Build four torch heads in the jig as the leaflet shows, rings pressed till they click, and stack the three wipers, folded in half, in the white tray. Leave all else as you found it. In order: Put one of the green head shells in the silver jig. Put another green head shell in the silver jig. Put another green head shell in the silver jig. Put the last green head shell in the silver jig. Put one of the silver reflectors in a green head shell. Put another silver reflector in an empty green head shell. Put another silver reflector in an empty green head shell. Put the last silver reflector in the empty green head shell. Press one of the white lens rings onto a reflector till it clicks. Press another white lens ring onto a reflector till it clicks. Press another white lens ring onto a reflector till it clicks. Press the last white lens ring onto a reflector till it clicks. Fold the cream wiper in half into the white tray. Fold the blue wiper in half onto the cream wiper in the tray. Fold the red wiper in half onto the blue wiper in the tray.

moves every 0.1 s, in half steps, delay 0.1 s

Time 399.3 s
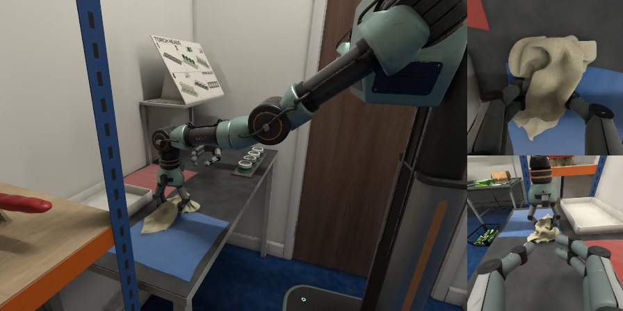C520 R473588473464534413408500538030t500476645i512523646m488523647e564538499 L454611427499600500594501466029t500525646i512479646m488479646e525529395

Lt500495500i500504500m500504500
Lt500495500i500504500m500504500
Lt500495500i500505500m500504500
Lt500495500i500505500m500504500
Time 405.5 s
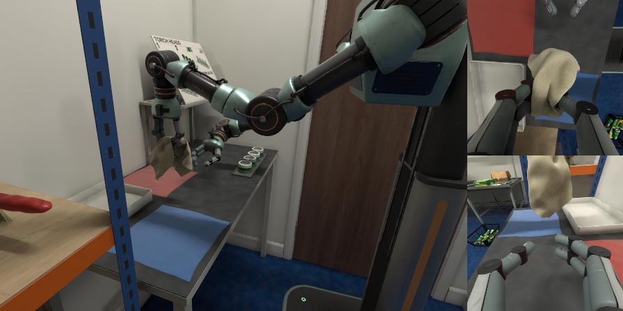C520 R473588473464534413408500538030t500476645i512523646m488523647e564538499 L452560437498599512594506467001t500510647i512492648m488493647e524525400

L502496499
hold
Rt500494500i500507500m500507500
Rt500493500 L502498499501498498500
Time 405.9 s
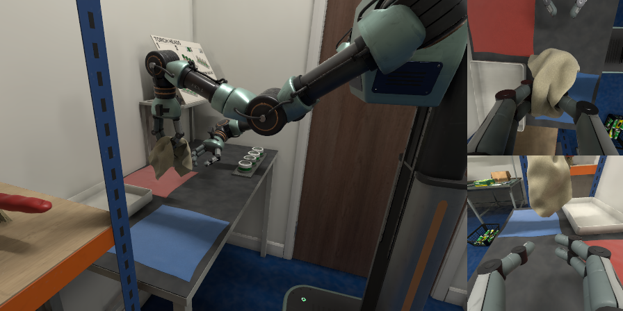C520 R473588473464534413408500538030t500476645i512523646m488523647e564538499 L452559436498599512594506467001t500510647i512492648m488493647e524525400

L502498501501494498500
R503496497 L502496501501488498500
R503494497498500501500 L501496502503486497500
L501496502503482497500
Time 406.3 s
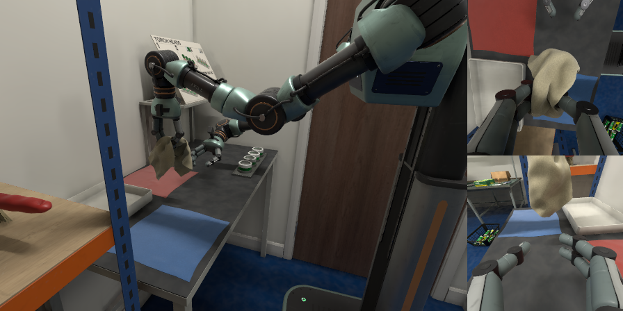C520 R473588473464534413408500538043t500469645i512529646m488530647e564538499 L452559437499599512596505471001t500510647i512492648m488493647e524525400

R503496497498500501500 L501496502502478494500
R503494497498500501500 L503496505502476494500
R503494497498500501500 L501494504503476495500
R503494497498500501500 L501494504503476495500
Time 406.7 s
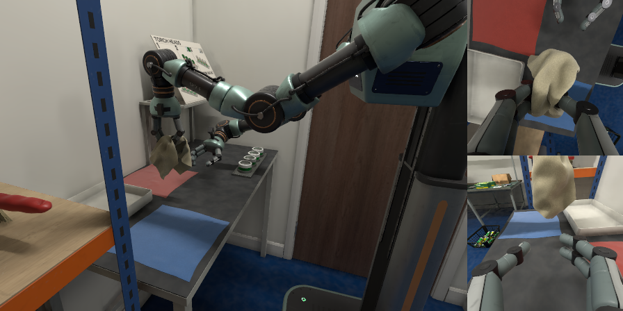C520 R473587472464532412408500538044t500469645i512530646m488530647e564537499 L452559438501599513599501486001t500510647i512492648m488493647e523524400

R503494495498500501500 L501496502502476494500
L501496502503476495500
R505496495498500501500 L501494502503476495500
L501494502502476494500
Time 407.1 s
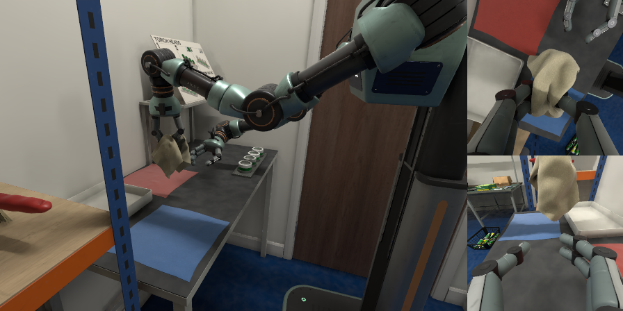C520 R473587472463530412408500538044t500469645i512530646m488530647e564538499 L452558439502599516600497505001t500510647i512492648m488493647e522523400

R503494497498500501500 L503494505502476494500
R503494497498500501500 L503496505503476495500
R503494497498500501500 L501496504503478495500
R503496497498500501500 L501496502503478495500
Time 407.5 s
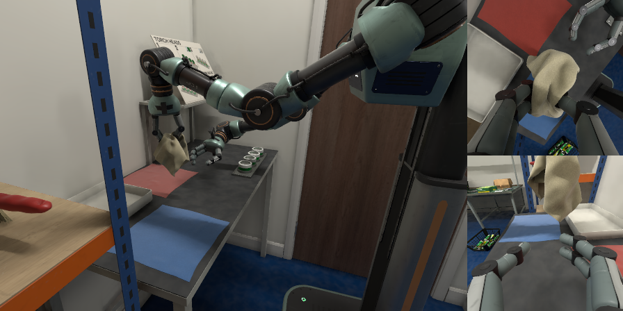C520 R473586471463528411408500538044t500469645i512530646m488530647e564538498 L452557441503598518597493522000t500510647i512492648m488493647e521522400

R503494497498500501500 L501496502503476495500
R503494495498500501500 L501496502502476494500
L503494505502476494500
R505494497498500501500 L503494505503476495500
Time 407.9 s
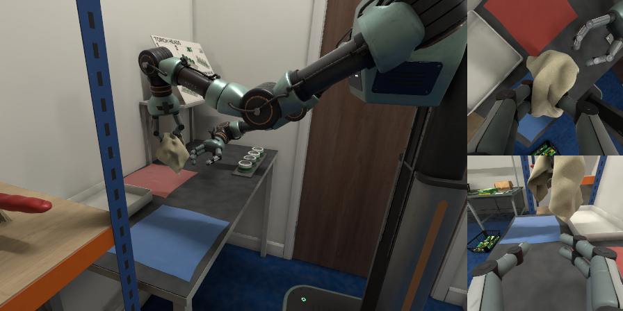C520 R473586471463526411408500538044t500469645i512530646m488530647e564538498 L452557441504598521591488539000t500510647i512492648m488493647e520522399

R505494497 L503494505503476495500
R503494497498500501500 L501494502502476494500
L501494504502478494500
R503494497498500501500 L501496504503478495500
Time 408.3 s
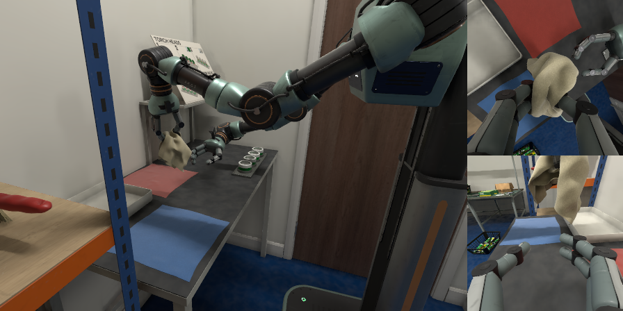C520 R473585470463524410408500538044t500469645i512530646m488530647e564538498 L452556443504597523582483554000t500509646i512492648m488494647e520521399

L501496504503476495500
R505496495498500501500 L503496503503476495500
R503494495496502501500 L503494503503476495500
R503494495 L501494502502476494500
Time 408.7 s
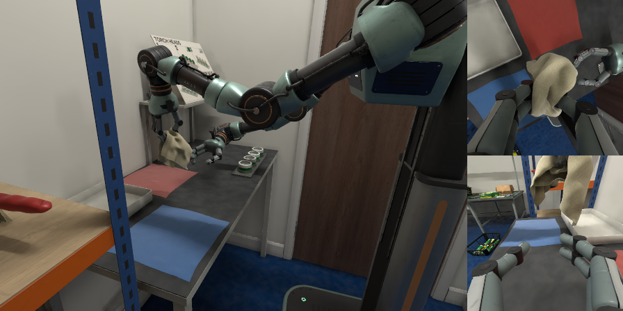C520 R473585470463522410408499538044t500469645i512530646m488530647e564538498 L452556444504596526571479567000t500509646i512492648m488494647e520521399

R503494497498500501500 L501496504502476494500
L503496505503478495500
R503494497498500501500 L503494505503478495500
L501494502502476494500
